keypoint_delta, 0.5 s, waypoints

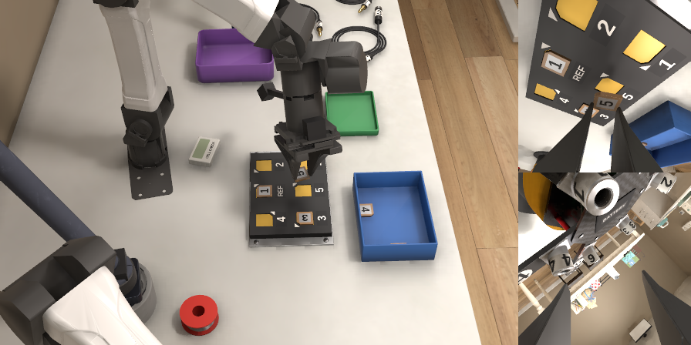R 96 755 276, 77 42 49, -24 -53 82, 75. L 33 822 778, 8 92 -39, 95 5 31, 24. Camera 877, -3 73 69, 100 4 0

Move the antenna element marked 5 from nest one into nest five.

L516516491470500488475501514
